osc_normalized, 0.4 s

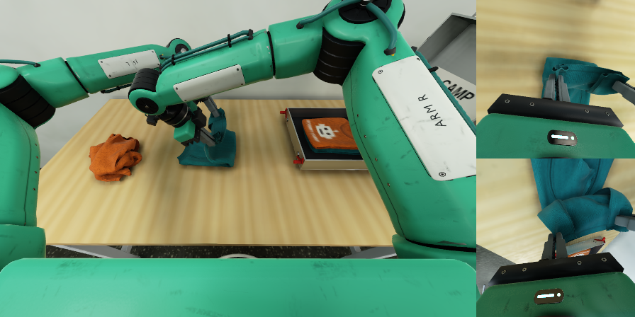R 494 90 130, 19 -46 -87, 98 5 19, 4. L 647 85 129, -12 -47 -88, -99 9 9, 5. Base. Head 0 50. Camera 133 2 480, 64 0 -77, 0 -100 0

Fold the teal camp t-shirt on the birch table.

[-0.015, -0.153, 0.093, 0.000, 0.000, 0.000, 0.89, -0.019, -0.153, 0.091, 0.000, 0.000, 0.000, 0.89, 0.000, 0.000, 0.000, 0.000, 0.000]
